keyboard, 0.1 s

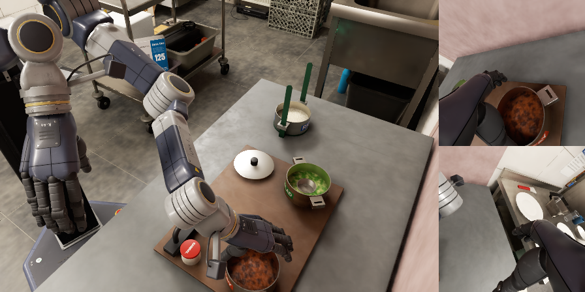R -224 423 328, 0 100 0, 17 0 -99, 96, tips 15 -12 123, 21 106 124, 4 106 125, -13 107 122, -28 104 102. L 66 653 326, 0 100 0, -99 -1 -14, 96, tips 15 29 113, 21 -122 114, 4 -123 115, -12 -123 111, -28 -117 92. Base. Camera 738, 0 70 72, 100 1 0

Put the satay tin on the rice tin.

L> f9 x1 thumb 0 -3 1 index 0 4 3 middle 0 5 3 ring 0 5 4 little 0 7 6
